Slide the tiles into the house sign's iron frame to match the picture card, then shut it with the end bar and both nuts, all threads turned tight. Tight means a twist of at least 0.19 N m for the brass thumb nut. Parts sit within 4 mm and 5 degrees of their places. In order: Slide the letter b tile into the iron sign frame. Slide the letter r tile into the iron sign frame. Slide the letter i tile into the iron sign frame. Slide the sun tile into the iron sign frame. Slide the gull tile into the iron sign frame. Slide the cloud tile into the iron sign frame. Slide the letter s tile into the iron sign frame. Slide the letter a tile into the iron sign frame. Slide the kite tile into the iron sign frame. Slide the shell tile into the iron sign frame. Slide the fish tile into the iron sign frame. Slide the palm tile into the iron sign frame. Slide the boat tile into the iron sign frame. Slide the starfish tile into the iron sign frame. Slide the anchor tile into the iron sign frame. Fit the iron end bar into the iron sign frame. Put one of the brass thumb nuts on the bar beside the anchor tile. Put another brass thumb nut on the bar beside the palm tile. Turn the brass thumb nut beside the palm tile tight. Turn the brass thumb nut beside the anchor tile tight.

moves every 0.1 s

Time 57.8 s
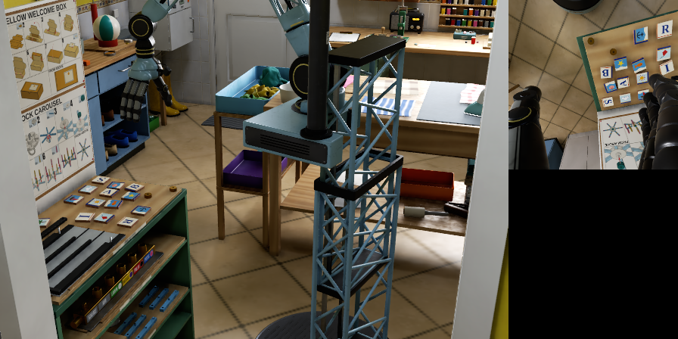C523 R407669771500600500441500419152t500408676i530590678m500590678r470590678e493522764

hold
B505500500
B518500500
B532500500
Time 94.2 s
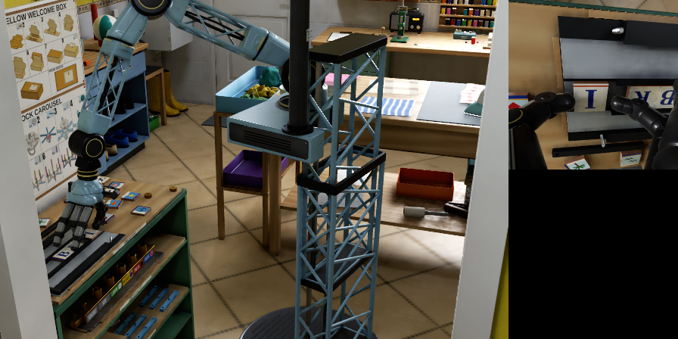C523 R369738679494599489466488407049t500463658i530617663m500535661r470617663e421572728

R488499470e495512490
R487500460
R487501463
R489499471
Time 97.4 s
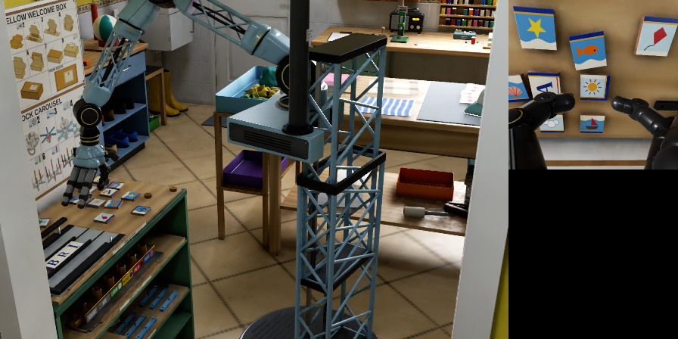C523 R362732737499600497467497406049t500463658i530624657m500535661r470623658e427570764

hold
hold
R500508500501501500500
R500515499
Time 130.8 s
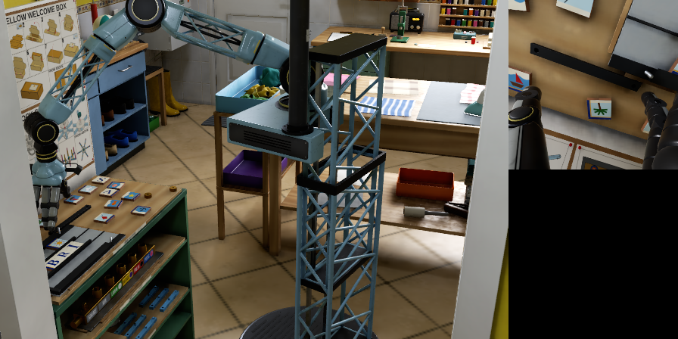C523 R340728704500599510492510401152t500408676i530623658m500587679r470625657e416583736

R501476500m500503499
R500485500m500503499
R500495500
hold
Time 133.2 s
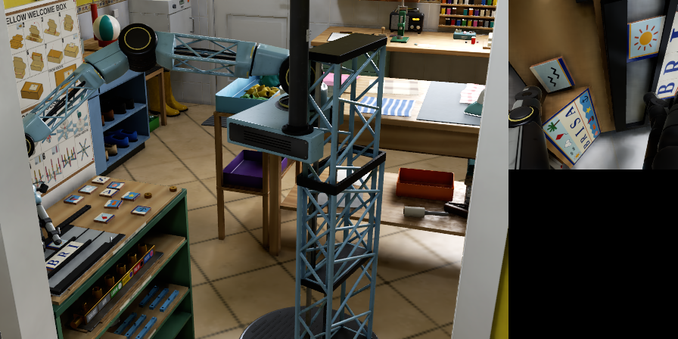C523 R326733659497597477583490445152t500408676i530623658m500590678r470625657e409611738

R501509501
R504505499
R509502498
R515500497
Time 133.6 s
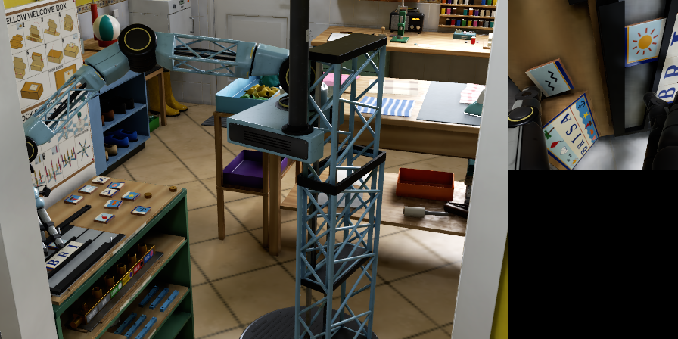C523 R328735658497597477583490445152t500407676i530623658m500590678r470625657e409611738

R518499496t500500499
R520499495e502489506
R519500495
R516500497
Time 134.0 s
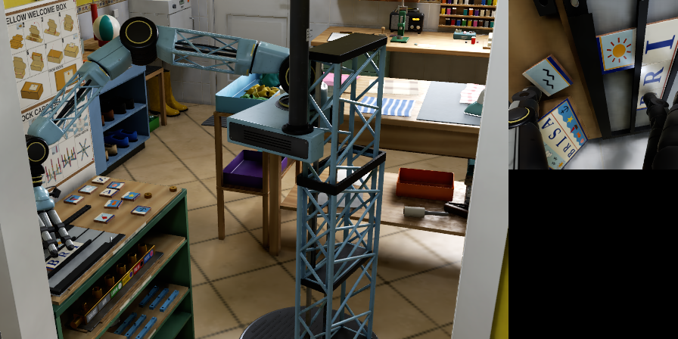C523 R336735656497597477583490445152t500407675i530623658m500590678r470625657e410606739

R512499497
R505496498
R500492500
R499484501
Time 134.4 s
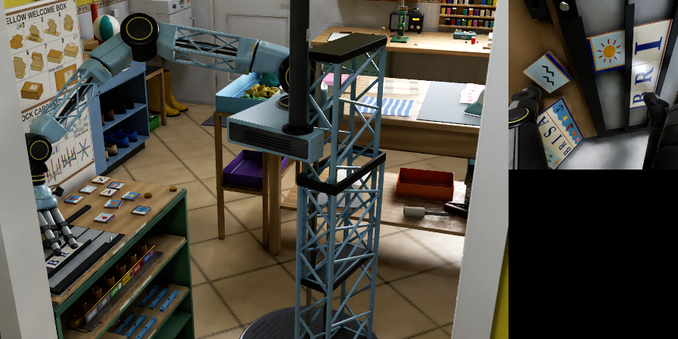C523 R338733656497597477583490445152t500407675i530623658m500590678r470625657e410603740

R500478500
R500474500
R500476500
R500485501
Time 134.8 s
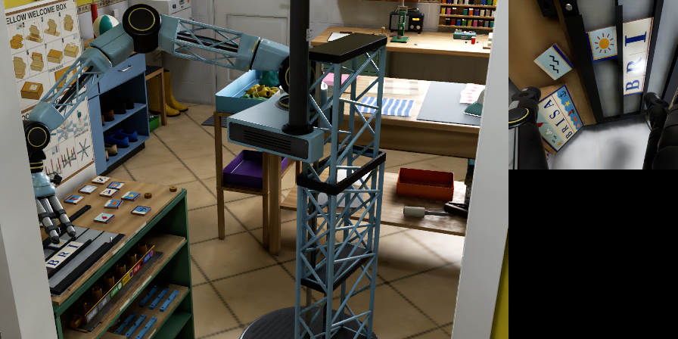C523 R338723656497597477583490445152t500407675i530623658m500590678r470625657e412597741

hold
R500500500
hold
R501499500500501500500t500503501i500501499m500499500
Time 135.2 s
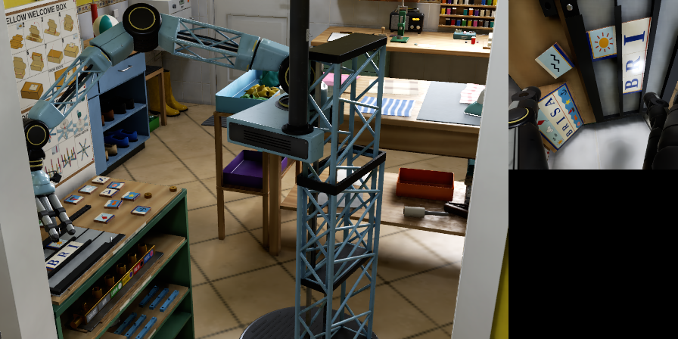C523 R338723656497597477583490445152t500407675i530623658m500590678r470625657e412596741

R504499500500508500500t500506501m500495500
R507499499501517500500t500510500m500492500
R511499498501526499500t500511500i500502498m500490500
R513498497501533499500t500510499m500490499
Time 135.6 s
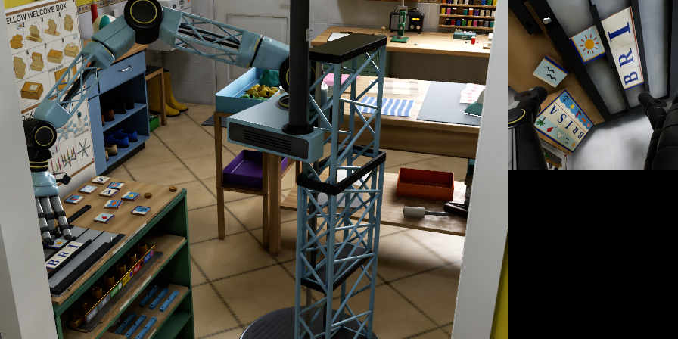C523 R341723655492598480563490423139t500418676i530622659m500580679r470625657e414590737

R514499499501536499500t500508500m500489500
R514498498501537499500t500507500m500489500
R513499498501538498500t500506500m500489500
R511500498501539498500t500506500m500489500
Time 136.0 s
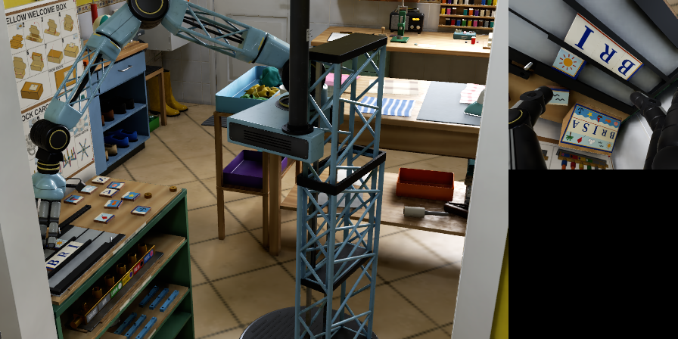C523 R346722655485598488513489401117t500426676i530622659m500567678r470625657e420577722

R511501499501540498500t500507500m500489500
R509500500501542498500t500507500m500489500
R508501500500544497500t500508500m500488500
R505502501500546497500t500509500m500488500
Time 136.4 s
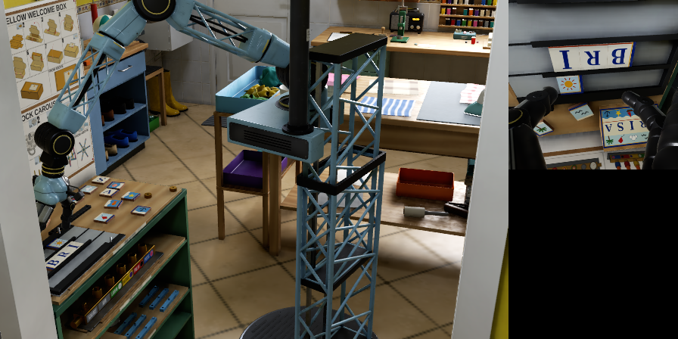C523 R350723655484599498451490414097t500434676i530622659m500554678r470625657e426571705

R502503502500546498500t500509500m500488496
R499502503499547499500t500509500m500489491
R497503504498547499500t500509499m500489486
R493504506498547499500t500509499m500496492
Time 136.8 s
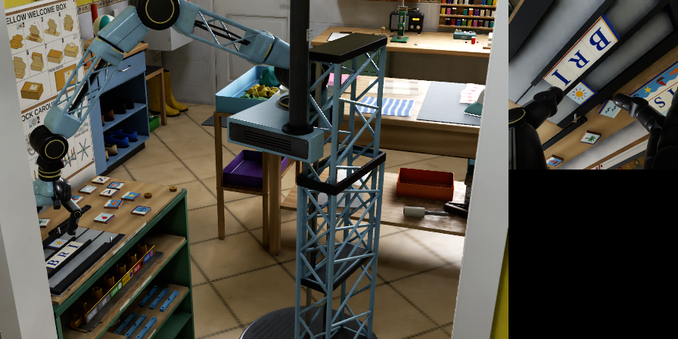C523 R349724657488599505406490466072t500443676i530622659m500538668r470625657e429573691

R491505507498547499500t500509500m500496493
R488505508498547499500t500510495m500497494
R485505509498546500500t500511491
R482506510498546501500t500512485
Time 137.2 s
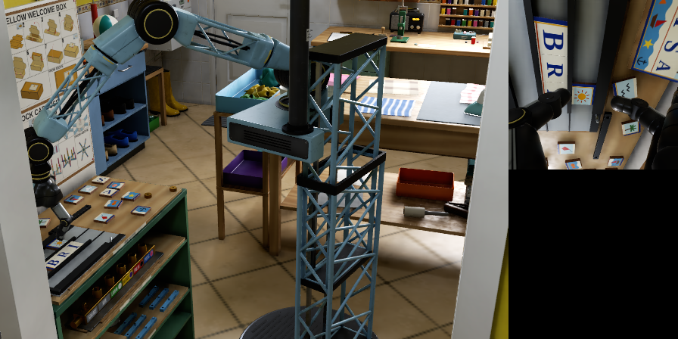C523 R344727660494599509407491535056t500456671i530622659m500535661r470625657e429580685

R480507510498547501500t500510489m500498499
R478507512498547502500t500508499i500500499m500492498r500496503
R476508513498546502500t500497501i500503497m500501500r500500501
R476507513498544503500t500499497i500503497m500502500
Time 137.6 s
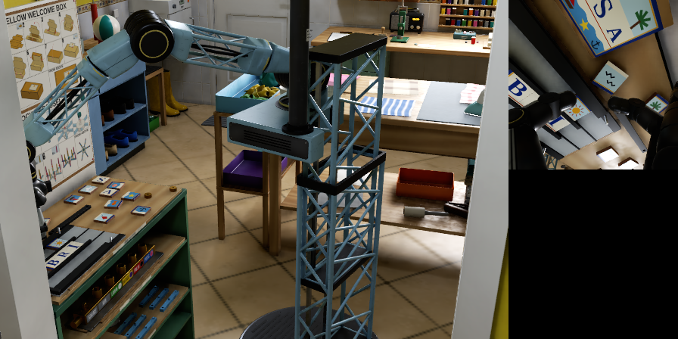C523 R334730665499600508451492587045t500463664i530620661m500532660r470623658e426590681

R476508512499542503500m500504501
R480506510499534502500i500505496
R486506507499525502500r500501499
R492503505500514502500t500500499
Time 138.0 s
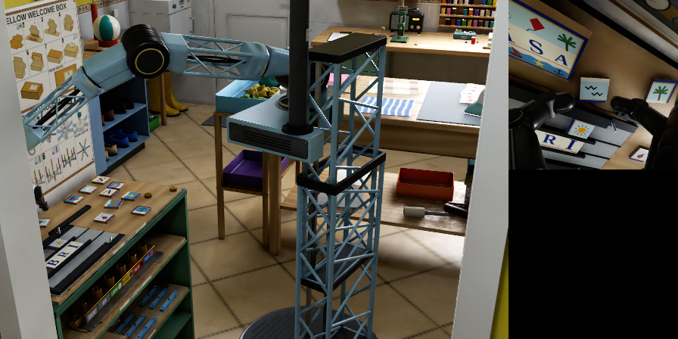C523 R327733669500600508495492600049t500462659i530624658m500534660r470624657e423600681

R498501502500505501500
R500499500
hold
hold
R501506501
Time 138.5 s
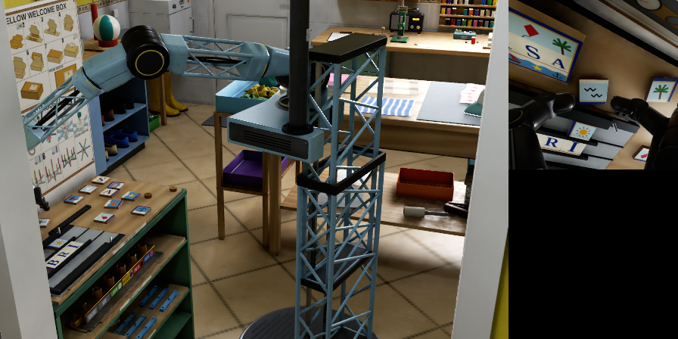C523 R326733669499600508497492600048t500463658i530625657m500534660r470625657e423601681

R502513502500499500500
R502517502
R501516501
R500512501
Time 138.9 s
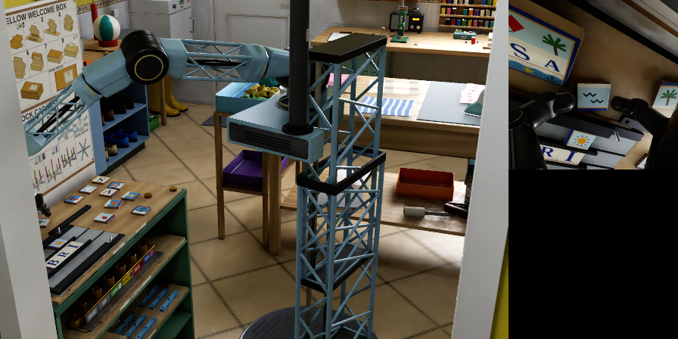C523 R327739669500600508496492600048t500463658i530625657m500534660r470625657e422605681

R500508501t500501500m500499500
R500504500t500504500m500496500
Rt500505500m500495500
Rm500495500
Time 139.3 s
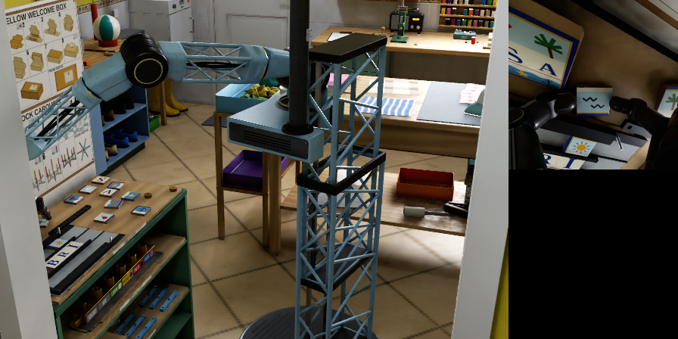C523 R327741670500600508496492600044t500465658i530625657m500532660r470625657e421607681

Rm500500499
Rt500503499i500498501m500497499r500499502
Ri500496504r500496504
R501497501i500494505r500494505
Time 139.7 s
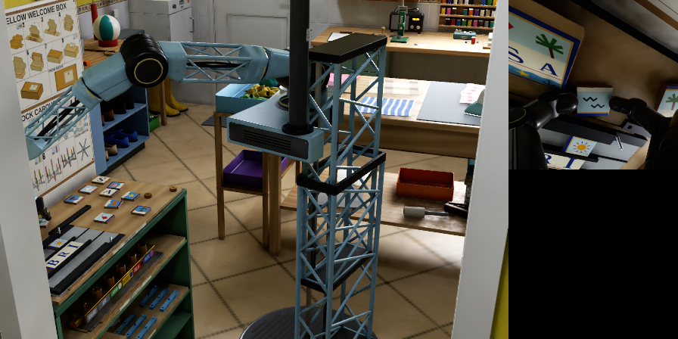C523 R327741670499600508496492600042t500467658i530623659m500532660r470623659e421607681

R501492501i500493506r500493506
R500486500r500494505
R501482500i500495504r500494504
R504485501500493500500
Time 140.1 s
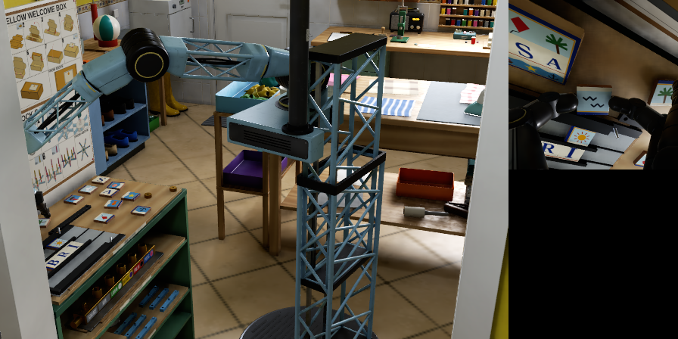C523 R327735670499600508495492600041t500467658i530616664m500532660r470615665e422603681

R510491503500484500500
R517495505500473500500
R522494507501463500500
R526493508501456499500
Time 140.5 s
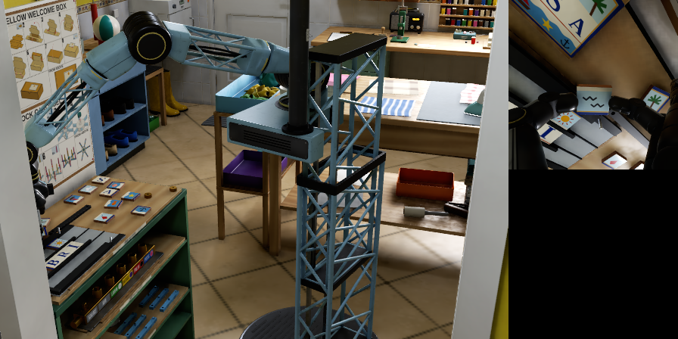C523 R334733672495600507452491587041t500467658i530615665m500532660r470613665e424592684

R527494509500453499500
R526496510500452499500
R525497511500452500500
R524497511500452499500
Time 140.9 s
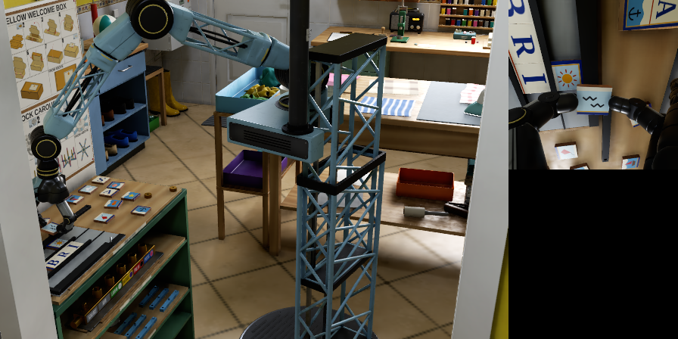C523 R345732676492600503407491534041t500467658i530615665m500532660r470613665e425578694

R521497512500451499500e496482542
R519499513500451499500e494487545
R517499513500452499500
R515500513500452499500
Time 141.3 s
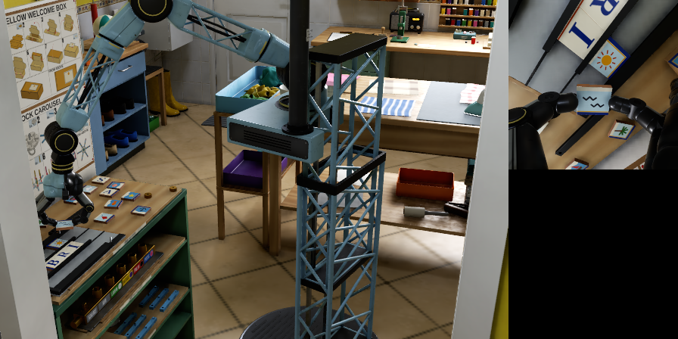C523 R353731680492600498407492463041t500467658i530615665m500532660r470613665e424572711

R513500514500452499500
R512501515500454499500
R511501514500457499500
R508501511500465499500
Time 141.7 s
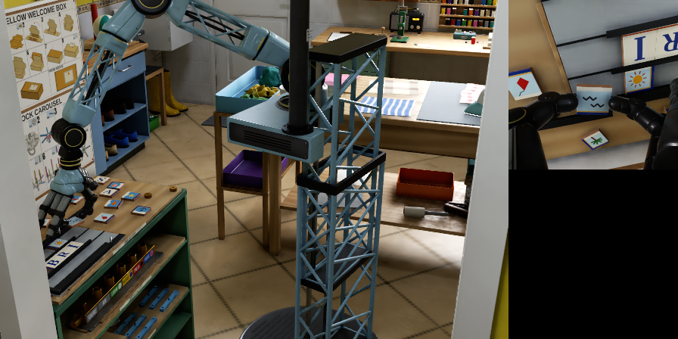C523 R358731686495600494450493414041t500467658i530615665m500532660r470613665e422572729

R505501508499474499500
R504501505499485499500
hold
hold
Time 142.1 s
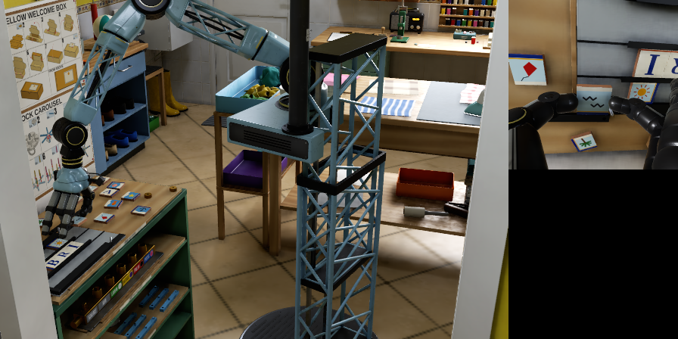C523 R359732688497600493467492406041t500467658i530615665m500532660r470613665e421573736

hold
R499508500502501504500
R499515500503501508500
R500516498503500507500r500501500
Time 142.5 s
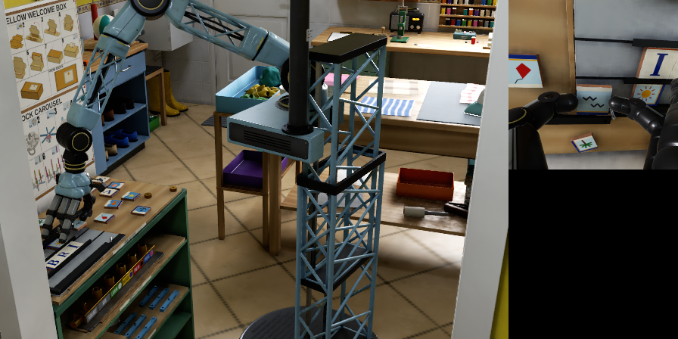C523 R359736687491599495467492406041t500467658i530615665m500532660r470613665e421573731

R500512500502500505500m500498499
R501508502501500503500t500501500i500501499r500502499
R501505500
Ri500501499r500502499
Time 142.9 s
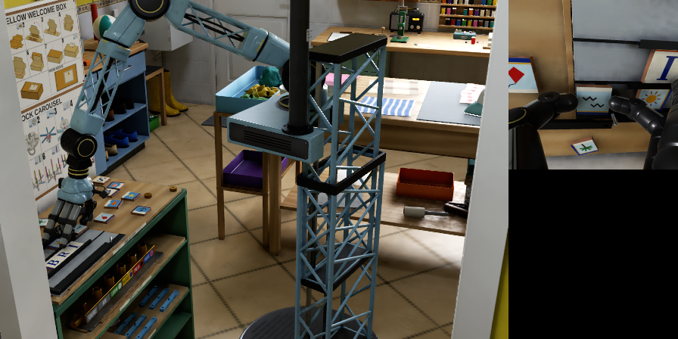C523 R359739688488599496467492406041t500467658i530616664m500532660r470615665e421574725

Ri500501499
R502501500r500501499
R503501500500500499500r500503497
R501502500498500495500i500501500
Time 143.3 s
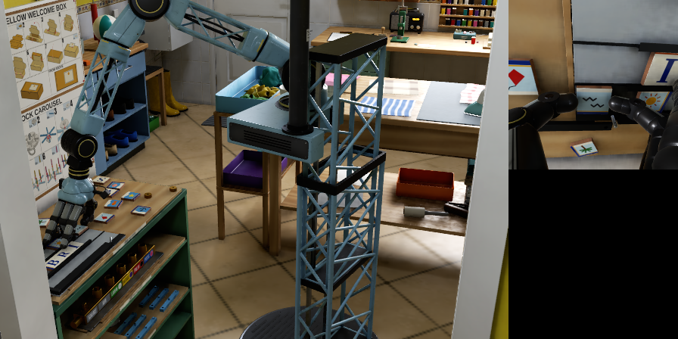C523 R360739687489599496467492406041t500467658i530617663m500532660r470615666e421574725

R498501501497500491500r500505496
R498501501497500492500t500501500m500499500r500502498
R499501499t500499500m500501500r500501499
R500500498i500499500
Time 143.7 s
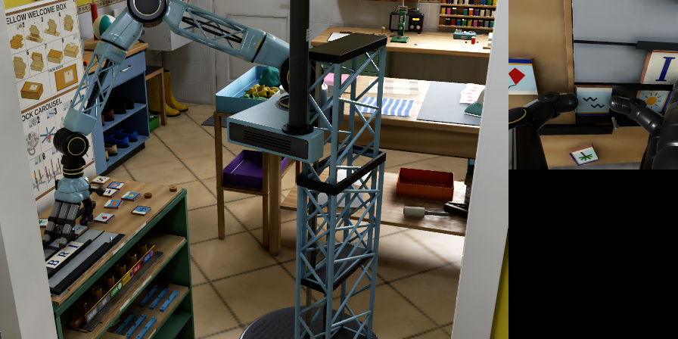C523 R359739687497600493466492406042t500467658i530618663m500532660r470614666e418579734

Rt500498500i500499500m500501500
Rt500498500i500500499m500502500r500502499
Rt500497500i500500499m500503501
Rm500502500
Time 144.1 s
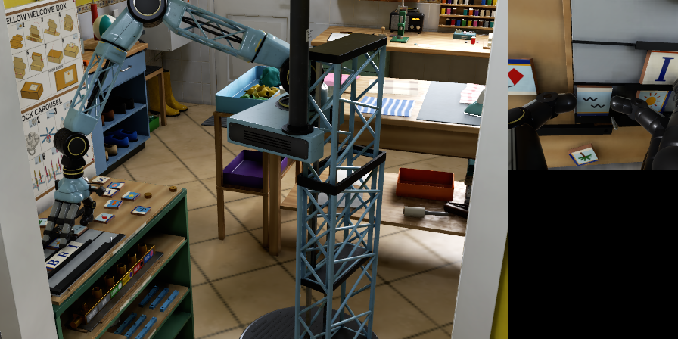C523 R359740687497600492467492406046t500465658i530616663m500534661r470616665e418579735

R498499498500500500500t500498500r500499500
R494497494497500501500r500499501
R490496488495500502500i500501500
R488497478r500501499
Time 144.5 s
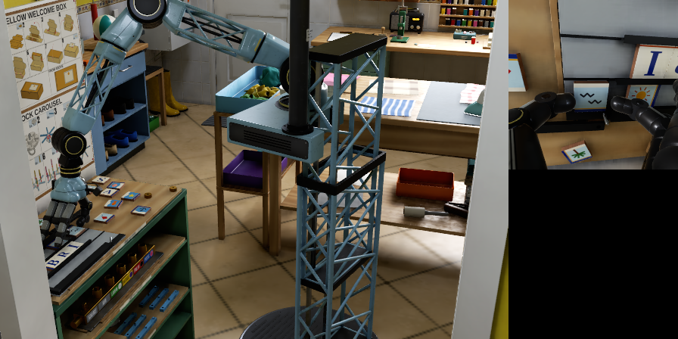C523 R356738684495599488467487407048t500463658i530617663m500535660r470616665e418580736

R488499468
R487500461
R487500463t500499500r500504497
R490500472
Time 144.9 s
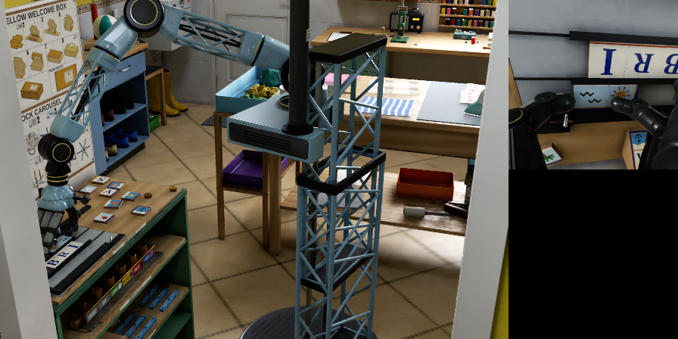C523 R351739668496599488467487407049t500463658i530617663m500535660r470612668e416585728

R493500482
R497499492
R500499498
Ri500501499
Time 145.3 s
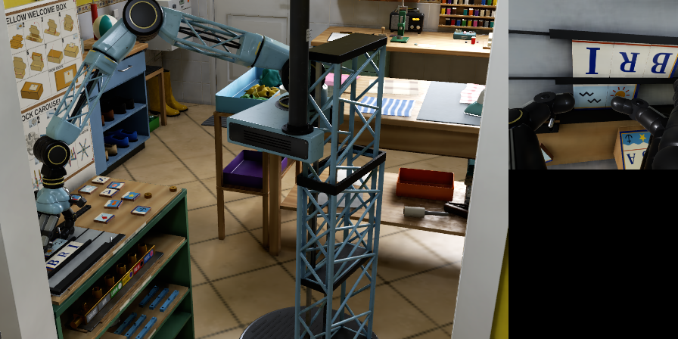C523 R349738665495599488467487407049t500462658i530617663m500535660r470615665e415587724

Ri500504497r500506495
R500499500i500506496
R500495500t500501500i500505496
R500490500r500506495
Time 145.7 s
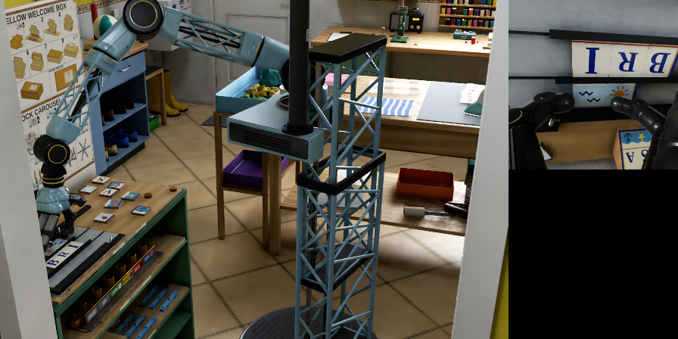C523 R349737665495599488467487407049t500462658i530622660m500535660r470618663e415586724

R500484500i500501499
R500483504r500505496
R501488513i500503497r500503497
R501495525501500500500i500505496r500502498
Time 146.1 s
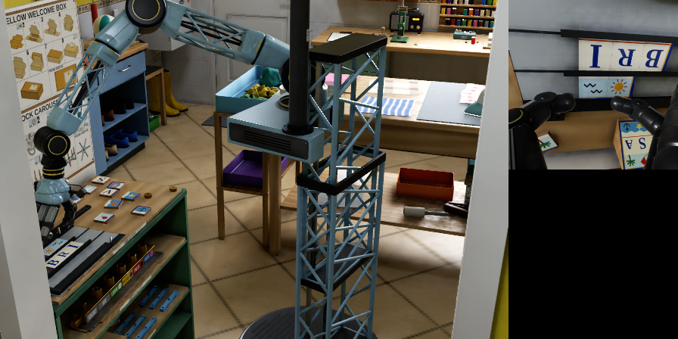C523 R350732668495599488467487407049t500463658i530621661m500535660r470622659e417581727

R501498540502500501500r500503497
R501498550502500502500
R501498558503500502500
R501498561503500502500r500504496
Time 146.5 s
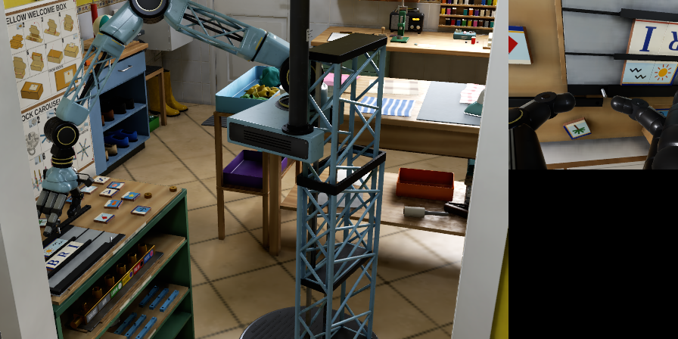C523 R350731690492599492467490406049t500463658i530623659m500535660r470622660e419576736

R501500561503500502500
R502500562503500502500r500504496
R502499561503500502500r500503497
R501500561503500502500
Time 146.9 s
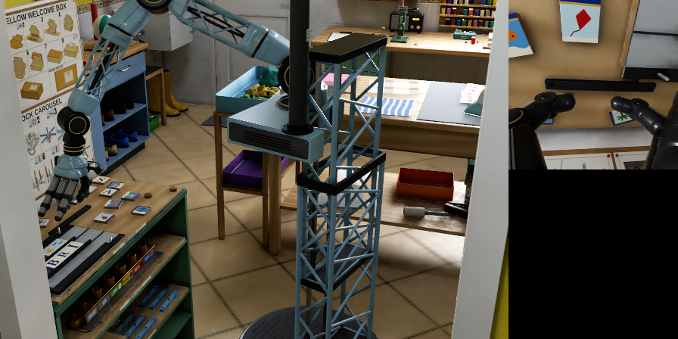C523 R350731716489599495468492406049t500463658i530623658m500535660r470621660e422572749

R501501561503500502500e508495530
R501500561503501502500e508495529
R502500561503501503500e508496528
R502501560503500503500r500503497
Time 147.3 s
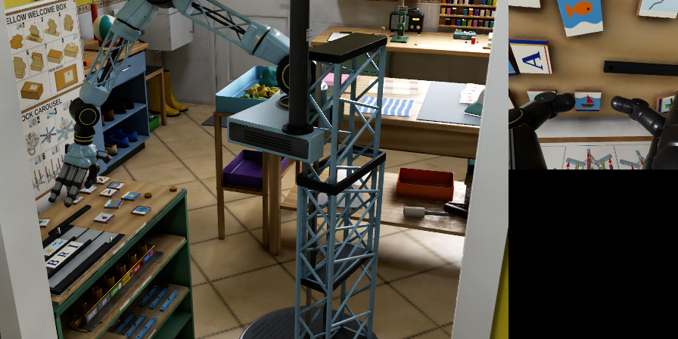C523 R351731742485599500467495406049t500463658i530623658m500535660r470621660e426570761

R502502557503500502500
R501502551503500502500
R501502539r500503497
R501501527502500501500
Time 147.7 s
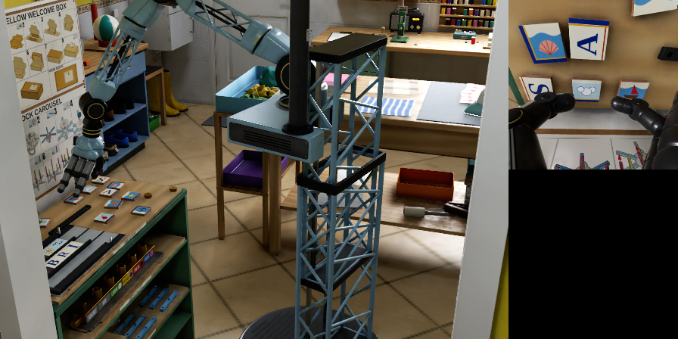C523 R351732762483598502468497405049t500463658i530623658m500535660r470619662e429570772

R500500514r500503497
R500500503r500503497
Rr500503497
Rr500503497
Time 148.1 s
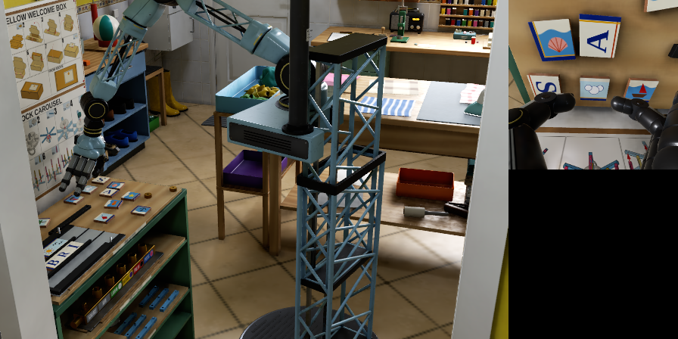C523 R351732764482598503468498405049t500463658i530623658m500535660r470617663e429570773

R500502500r500503497
R500509499500501500500
R500515499r500505496
R500517499
